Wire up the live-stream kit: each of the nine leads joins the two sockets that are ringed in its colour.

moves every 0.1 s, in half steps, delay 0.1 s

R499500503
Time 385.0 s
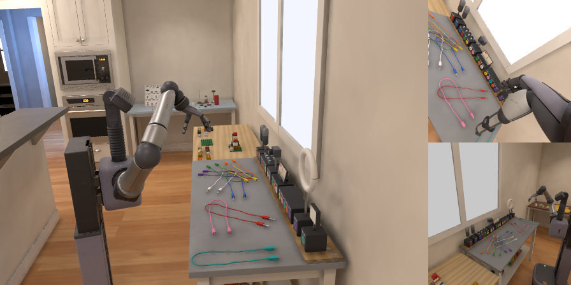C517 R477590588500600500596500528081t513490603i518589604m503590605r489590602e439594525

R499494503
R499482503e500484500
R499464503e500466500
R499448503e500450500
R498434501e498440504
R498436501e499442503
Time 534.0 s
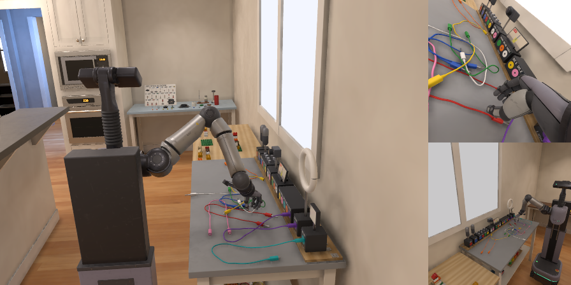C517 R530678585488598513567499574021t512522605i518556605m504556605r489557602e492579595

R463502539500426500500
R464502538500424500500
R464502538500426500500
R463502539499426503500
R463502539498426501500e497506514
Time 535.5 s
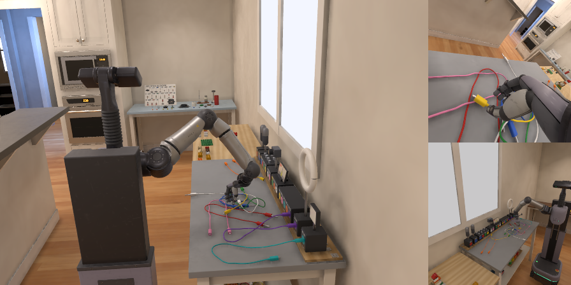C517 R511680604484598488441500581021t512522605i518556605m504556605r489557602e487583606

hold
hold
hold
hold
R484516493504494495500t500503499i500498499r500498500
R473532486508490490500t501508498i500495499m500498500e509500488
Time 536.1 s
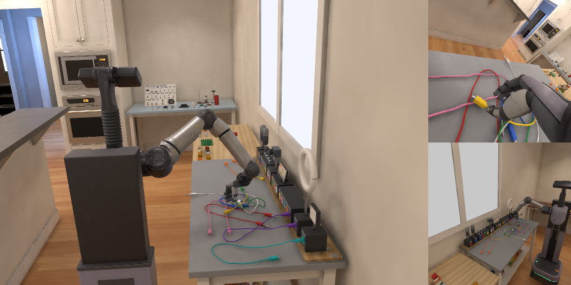C517 R511681604485598488439500579021t513523604i518556605m504556605r489557602e487583606

R472544484508490490500t500503500i500498500m499500500
R481544488505492492500t501507498i500496499m500498499
R490536495502496496500t499496501i500502500m500499500
R496526498
R498514501t499495501i500503501m500500501
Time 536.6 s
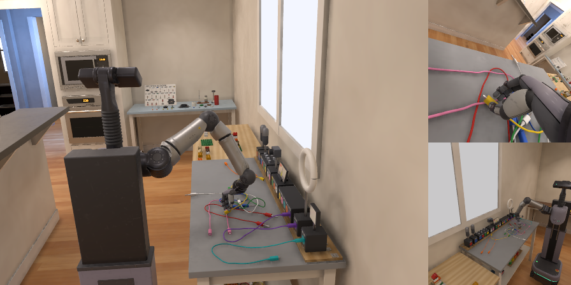C517 R507689602490599492435500576016t513526604i518554605m503555605r489555602e490585604

hold
hold
hold
R497500499t500504500i500496500m500495500r500496500
Rt500505500i500495500r500495500
Ri500495500m500494500r500495500
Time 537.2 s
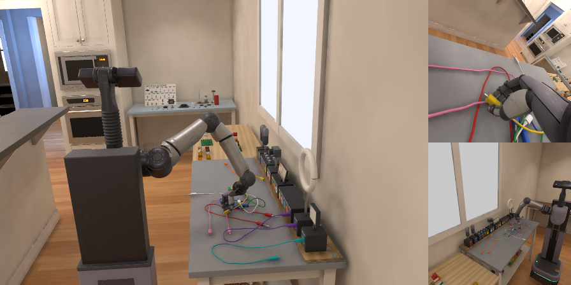C517 R507690602490599492435500576013t512527604i518552605m503551606r489552602e491586604

Rt500504500i500495500r500495500
R498496501t500499500i500494500m500500499r500495500
R498492501t501506498i500497498m500497498r500495500
R498480501t502517494i499492496m500494497r500496500
R499464498500498500500t503527488i499488494m500492497
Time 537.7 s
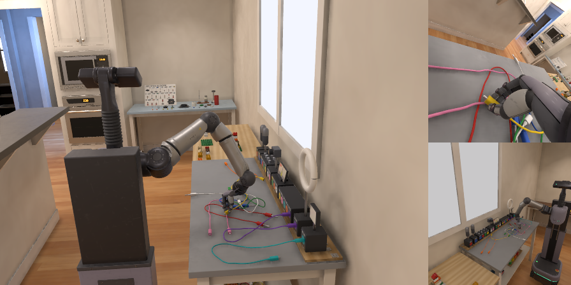C517 R507689602490599492435500576005t513530604i518546604m503549605r489545602e490585604

R500448500500492500500i499489495m501492497
R502436503500480500500i499490495
R507440508500464500500t500489505i500504502m500503503r500499500
R507458508498466501500t500493505i501500502m499499502r500498500
R505480504498478501500t500496503m499498501
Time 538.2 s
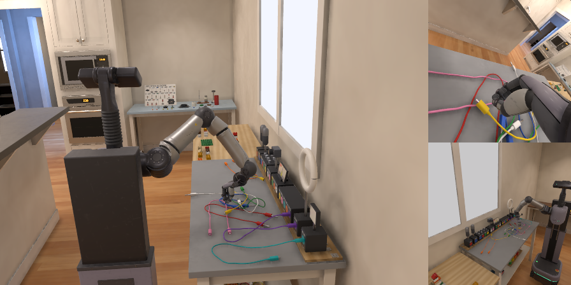C517 R509678603492599490424500565000t512534604i517547605m503545605r489543602e484581607

Rt500503501i500495500m500497500
Rt501507498i499495498m500498499
Rt502518493i499490496m501495498
R497506499500504500500t503519491i499489495m501495497r500501500
R496528498498518501500t502508496i500496498m500500499r500505500
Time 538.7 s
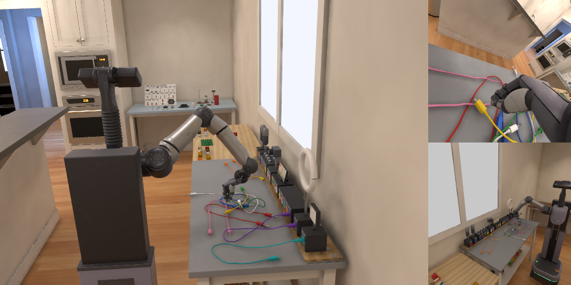C517 R509678603492599489422500563000t512539603i518544605m504542605r489542602e484581607

R497550495498528504500t501493500i500505499m500509500r500510500
R497562495498528504500t500485501i500511500m500511500
R498558497497520502500t500485502m500510501r500509500
R497544499t500490501m500506501
R497528499t500496500i500502500
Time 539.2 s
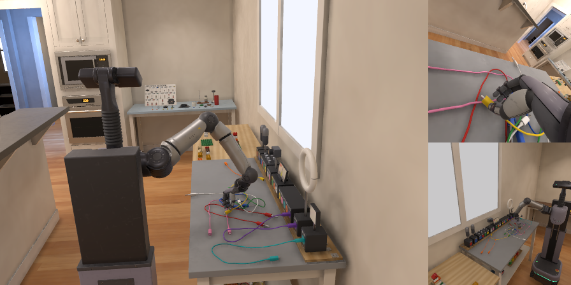C517 R509689603488599489433500574017t512525604i518555605m504554605r489554602e490587606

R497514499t500499500
hold
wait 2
R498500501t500502500i500499500m500498500r500498500
Rt500505500i500496500m500495500r500495500
Ri500496500m500495500r500495500
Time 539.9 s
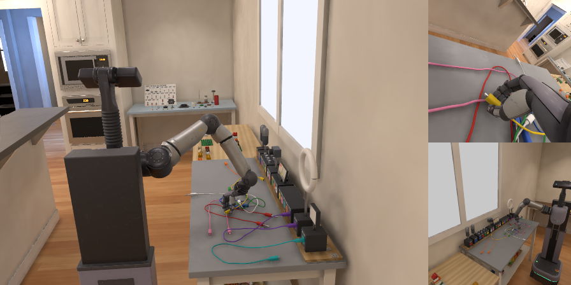C517 R508691603488599489433500574017t512524604i518554605m504554605r489554602e491589606

R497498499t500505500i500496500m500495500r500494500
R497496499t500499500i500495500m500499500r500494500
R497494499t501506498i500497499m500498499
R497490499t502517494i499493497m500495497
R499484498t503527488i499488494m500493496
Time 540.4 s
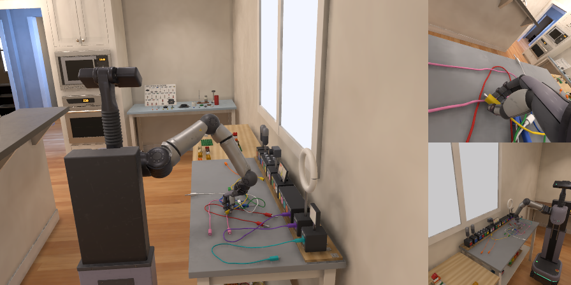C517 R508690603488599489433500574011t513527604i518550605m504550606r489546602e490588606

R500474500t503527488i499486494m500492496
R498464501i499485494m501491496
R498454501501498502500m501491496e483472499
R498448501500494500500r500499500
R501456502500486500500t502524489
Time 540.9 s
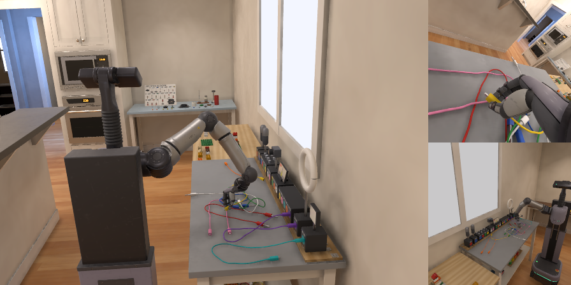C517 R509684603488599489433500574008t513530604i516551605m504550605r489546602e487584607

R504466502500478500500
R506476506500472500500
R506480506500470500500
R506482506498470501500
R506482506498470501500
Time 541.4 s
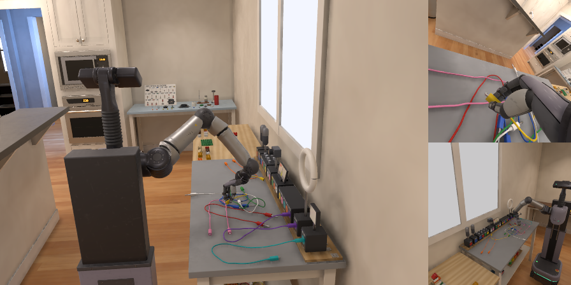C517 R510678603490599487421500562008t513530604i516551605m504550605r489545603e484582608

R506482506500470500500
R506482506500470500500
R505482504500470500500
R505482504500470500500
R506482506500470500500
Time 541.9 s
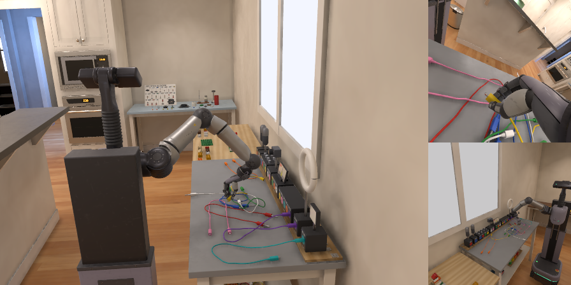C517 R511674605493599485410500543008t513530604i516551605m504550605r489545603e483583610

R504482507500470500500e495496503
R504482507500470500500
R506482506500470500500t501524489
R505482504500472500500
R505482504498472501500
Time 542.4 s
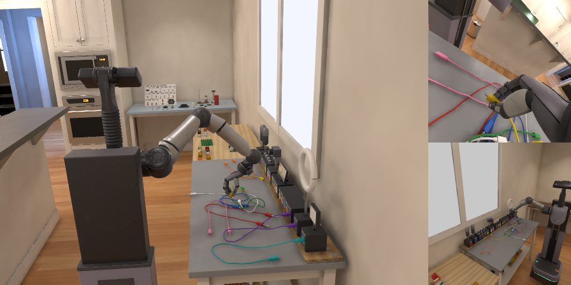C517 R513671606496599484403500522008t513530604i516551605m504550605r489545603e481582612

R505482504500470500500
R506482506500470500500
R506482506500470500500
R505482504499470498500e486506515
R505482504499470498500e479510524
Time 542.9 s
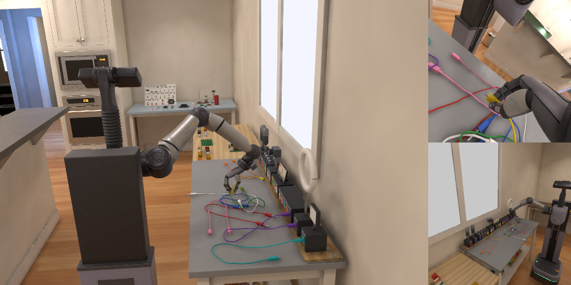C517 R515668607499599483400500501008t513530604i516551605m504550605r489545603e479582614

R505482504499470498500e478508522
R505482504500470500500e483506518
R505482504498470501500e483510518
R505482504498470501500t500523489i501484493e478514522
R506482506500470500500e478512522
